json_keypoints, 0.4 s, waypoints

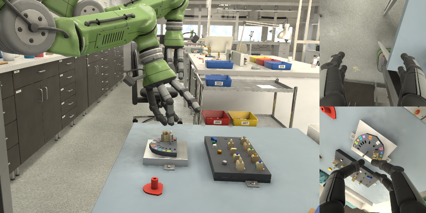R 407 -11 86, 31 -20 -93, -38 87 -31, 14, tips 18 -26 147, 18 4 144, -18 8 146, -18 -99 132. L 453 333 157, 0 0 -100, 0 -100 0, 126, tips 18 74 147, 18 -74 147, -18 -74 147, -18 74 147. Base. Camera 307 -755 298, 9 97 -24, 100 -9 2
{"right": {"points": [369.8, 13.2, 197.2, 412.9, -25.9, 90.9, 400.2, 3.7, 80.3], "thumb": [18.4, -26.0, 146.7], "index": [18.4, 3.9, 144.3], "middle": [-18.4, 7.9, 146.4], "ring": [-18.4, -98.7, 131.8]}, "left": {"points": [453.5, 333.1, 276.8, 453.4, 260.0, 156.8, 453.5, 406.1, 156.7], "thumb": [18.4, 74.0, 146.6], "index": [18.4, -74.1, 146.5], "middle": [-18.4, -74.1, 146.5], "ring": [-18.4, 74.1, 146.5]}, "base": [0.0, 0.0, 0.000]}

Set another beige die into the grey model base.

{"right": {"points": [424.3, -72.1, 205.9, 474.3, -87.2, 96.6, 450.2, -66.0, 87.7], "thumb": [18.4, -26.4, 147.0], "index": [18.4, 3.6, 144.1], "middle": [-18.4, 7.8, 146.5]}, "left": {"points": [453.5, 332.3, 277.0, 453.3, 259.3, 157.0, 453.4, 405.4, 157.1]}, "base": [-0.2, 0.0, 0.000]}
